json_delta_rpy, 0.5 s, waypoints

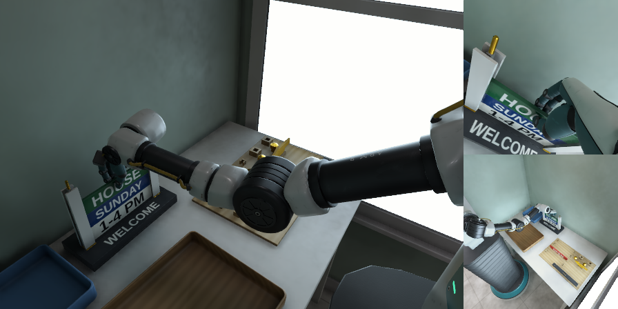R 692 -277 152, 5 1 -100, 99 -15 5, 3, tips 15 38 123, 24 56 125, 4 56 125, -10 40 62, -21 38 55. Base. Camera 182 179 698, 32 -75 -58, -91 -41 3

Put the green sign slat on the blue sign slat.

{"arm": {"position": {"x": -4.6, "y": -2.1, "z": 30.0}, "rotation": {"roll": 0.0, "pitch": 0.1, "yaw": 0.0}, "grip": 0.33, "thumb": {"thumb_x": 0.0, "thumb_y": -14.8, "thumb_z": 1.2}, "index": {"index_x": 1.5, "index_y": 15.7, "index_z": 0.1}, "middle": {"middle_x": 1.2, "middle_y": 15.7, "middle_z": 0.2}, "ring": {"ring_x": 0.0, "ring_y": 0.1, "ring_z": 2.0}, "little": {"little_x": 0.6, "little_y": 0.0, "little_z": 3.1}}, "base": {"forward": 0.2, "left": -0.1, "turn_left": 0.0}}
